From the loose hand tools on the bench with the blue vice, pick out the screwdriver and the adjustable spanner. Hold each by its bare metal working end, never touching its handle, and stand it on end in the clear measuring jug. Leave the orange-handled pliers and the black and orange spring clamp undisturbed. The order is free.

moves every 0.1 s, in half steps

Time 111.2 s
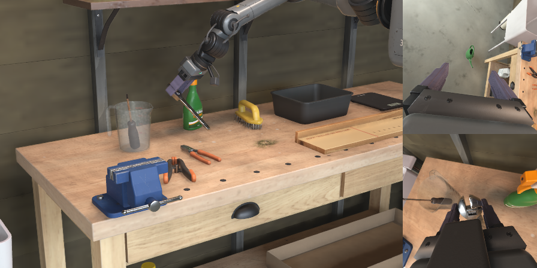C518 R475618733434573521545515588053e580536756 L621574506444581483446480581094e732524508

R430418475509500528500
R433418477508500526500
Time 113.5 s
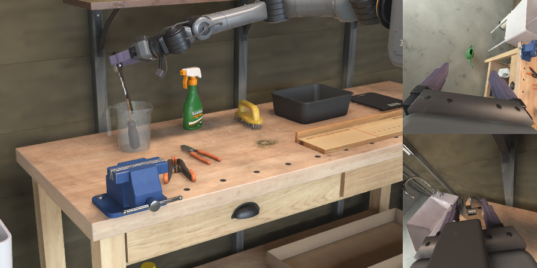C518 R433594716409534523533528590053e562552742 L621574507444581483446480581094e732524508

R500584509
R499582506502498501500
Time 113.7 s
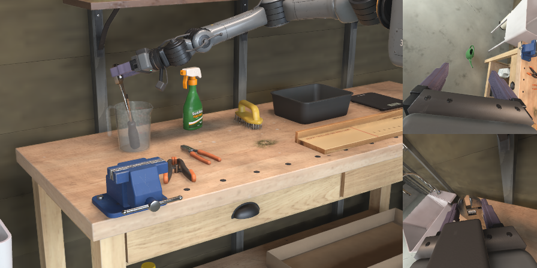C518 R433601717409535522533527591053e561555741 L621574506444581483446480581094e732524508

R500574504502498501500
R500566504502498501500
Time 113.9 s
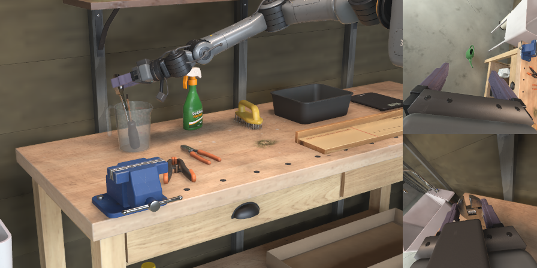C518 R433611717408534522531527591053e561558739 L621574506444581483446480581094e732524508

R499552502502498501500
R500536500
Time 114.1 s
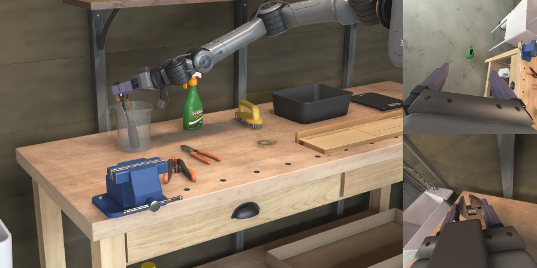C518 R433616718408533521531526591053e560561738 L621574506444581483446480581094e732524508

R501522498
R500514500
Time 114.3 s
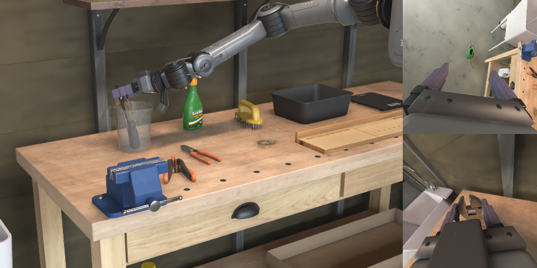C518 R433619717408533521531526591053e560562737 L621574506444581483446480581094e732524508

hold
hold
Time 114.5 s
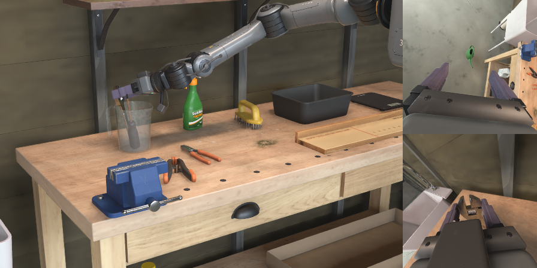C518 R433619717408533522531526591053e560562736 L621574506444581483446480581094e732524508

hold
R500504500502500501521
hold
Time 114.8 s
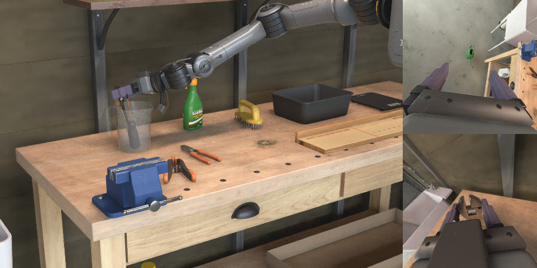C518 R433619717408533522531526592054e559563736 L621574506444581483446480581094e732524508

hold
hold
